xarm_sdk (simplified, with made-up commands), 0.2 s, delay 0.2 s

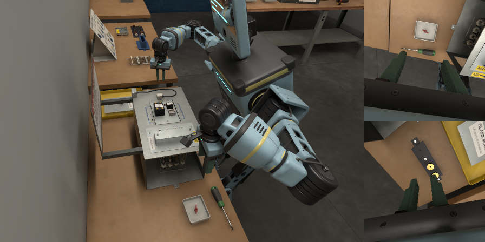R 358 -399 950, -1 0 -100, 94 -34 -1, 23. L 369 364 1094, 0 -1 -100, -1 -100 1, 64. Base. Camera 618 822 1715, -24 -71 -66, -96 27 6
right.set_servo_cartesian([357.8, -399.4, 949.5, -179.2, 0.0, 70.4])
right.set_gripper_position(174)
left.set_servo_cartesian([369.3, 363.9, 1093.6, 179.5, 0.0, -0.8])
left.set_gripper_position(493)
base.move(0.0, 0.0, 0.0)

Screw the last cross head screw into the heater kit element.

right.set_servo_cartesian([356.2, -404.6, 838.9, -179.5, -0.2, 88.3])
left.set_servo_cartesian([369.5, 364.0, 1093.6, 179.6, 0.0, -0.8])
base.move(0.1, 0.0, 0.0)
